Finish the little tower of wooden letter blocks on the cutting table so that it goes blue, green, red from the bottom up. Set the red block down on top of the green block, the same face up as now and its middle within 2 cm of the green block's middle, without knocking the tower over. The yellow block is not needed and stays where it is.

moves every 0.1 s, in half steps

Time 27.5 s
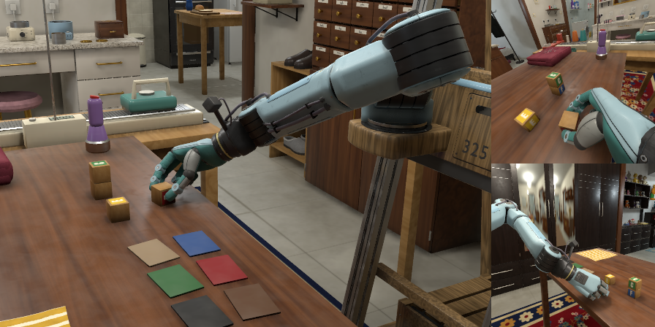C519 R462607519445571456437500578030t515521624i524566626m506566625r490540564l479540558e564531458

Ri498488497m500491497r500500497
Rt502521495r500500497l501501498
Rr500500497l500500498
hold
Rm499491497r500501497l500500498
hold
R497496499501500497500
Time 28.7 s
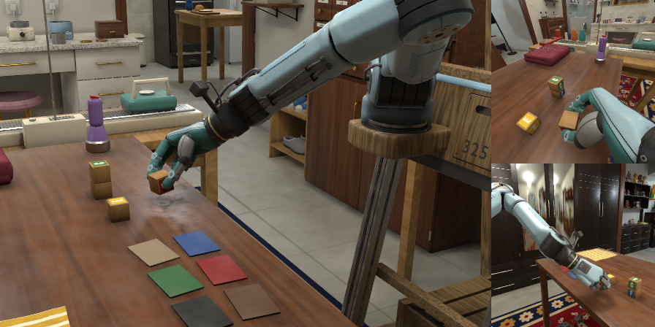C519 R461600519454580462439502579030t515522624i523566626m506567625r490542556l478542551e565514464

R487444499522504465500e481304634
R481448501522502469500e462310662
R479454502520502474500e443326689
R474456500518502475500e431354703
R468452501518502475500e430392690
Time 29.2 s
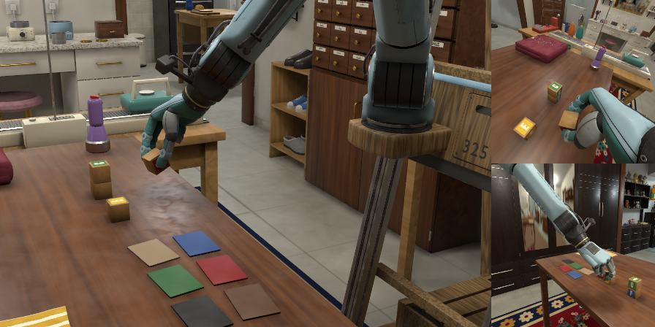C519 R457590520472593476441503581030t515522624i523566626m506567625r490542556l478542551e556475498

R465452500519504473500
R460458502522504469500
R451466501522504465500
R441476503523504462500
R435486506525504461500
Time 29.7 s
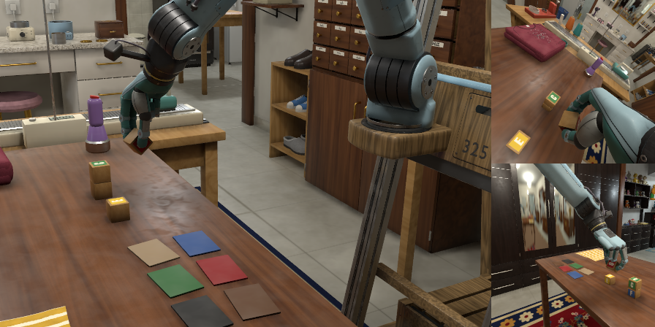C519 R448581522496600493445504583030t515522624i523566626m506566625r490542556l478542551e541469520

R433496506525504461500
R433502506525504461500
R437506505523504462500
R443510504524504464500
R450512504524504464500
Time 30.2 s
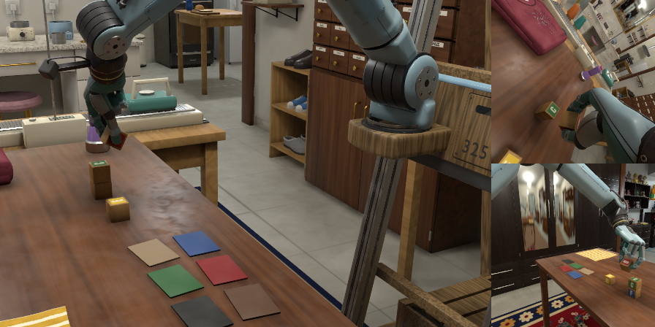C519 R435581524524596511449503586030t515522624i523566626m506566625r490542556l478542551e522482516

R455514502526504463500
R460518502525504461500
R466520501526506463500
R472522501524506464500
R478522499524504464500
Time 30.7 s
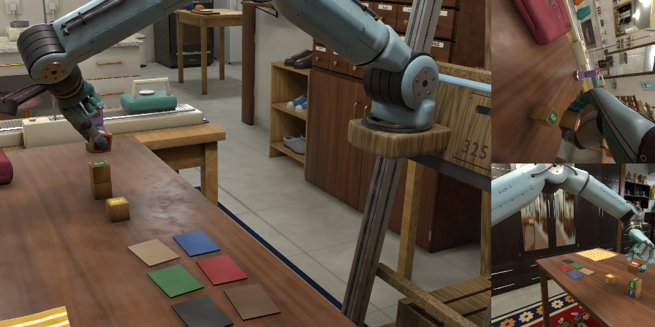C519 R429583525548584525452501588030t515522624i523566626m506566625r490542556l478542551e505503511

R484524498521504467500
R491522499517504473500
R496516500512502482500
hold
hold
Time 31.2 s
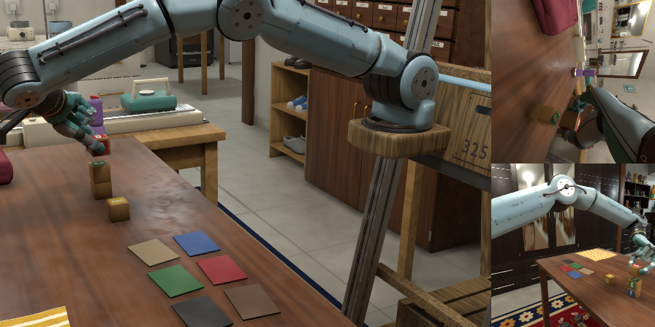C519 R428586525563570533454500589030t515522624i523566626m506566625r490542556l478542551e497519510

hold
R497508497
R495516498
R495522498
R496522500498502501500
R496520500
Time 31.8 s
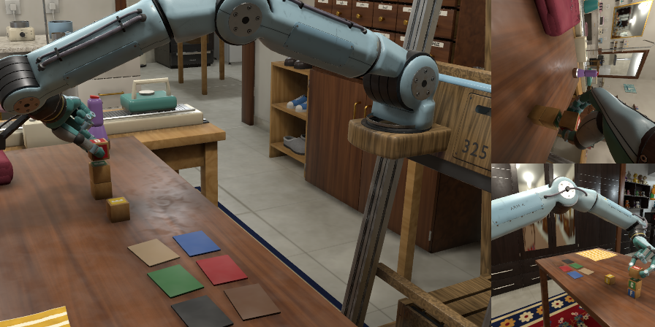C519 R427588525563571533454500589030t515522624i523566626m506566625r490542556l478542551e496521510

R497518499
R497516499
hold
hold
R499504498
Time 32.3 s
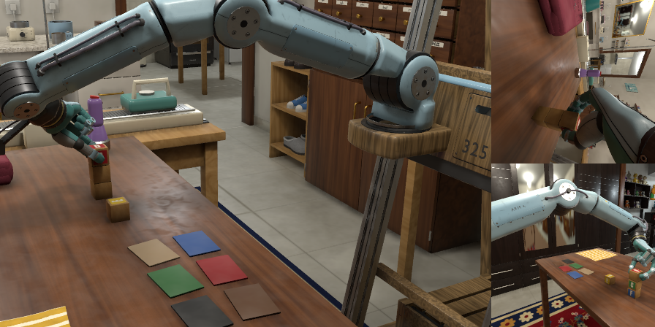C519 R427591525563571532455500589030t515522624i523566626m506566625r490542556l478542551e495522510

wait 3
Rt502516497i499491498m500493498r500501500
R498502501t501505499i500497499m500498499
Rt500499500i500501500m500501500r500499500
Rr500499500
Ri500501500m500501500
R499500498t500499500i500501500m500501500
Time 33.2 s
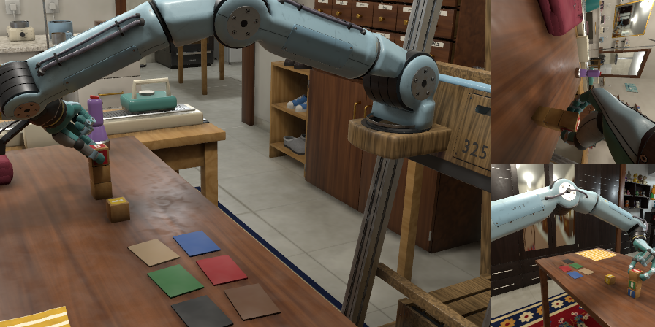C519 R427591525563571532455500589034t515519625i524568626m506568625r490542556l478542551e495522510

R499494498t500498500i500503500m500503500
R499484498t500494500i500507500m500507500r500499502l500499502
R497468499t500492500i500511499m500510500r500499503l500499503
R497452499t500491500i500512499m500511500r500499507l501498506
R503434501t500491500i500511500m500511500l500499504
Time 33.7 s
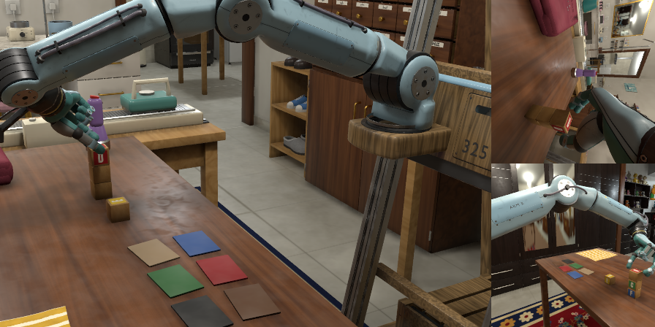C519 R427584525563571532455500589056t515510625i524581625m506581626r490540562l478540556e496519510

R509424505t500490500i500510500m500511500l500500503
R519424509t500489500i500510500m500511500r500500502l500500502
R527436512t500489500i500511500m500511500r500500502
R530452514t500492500i500509500m500509500r500500502e531440511
R527464512l501500501e526450511
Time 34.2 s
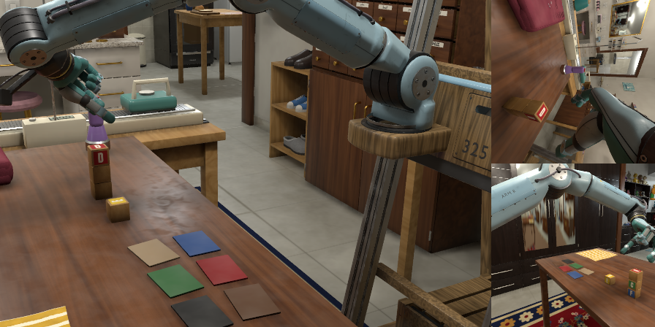C519 R432569528563571532455500589089t514494625i524598626m506597626r490540565l478540558e502507511

Rt501500500e517470508
R505492502t501502500l500499501
Rl500499501
hold
hold
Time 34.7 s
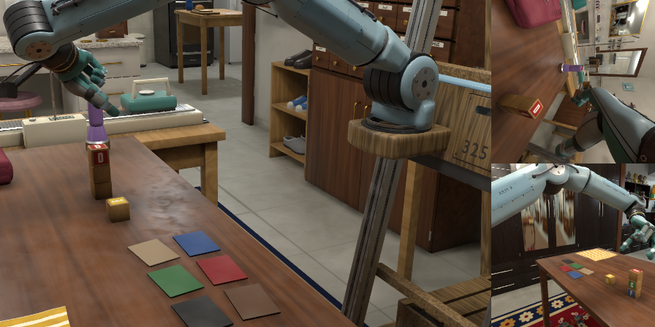C519 R434567528563571532455500589088t515496625i524598626m506598626r490540566l479539560e504504512

hold
hold
hold
hold
hold
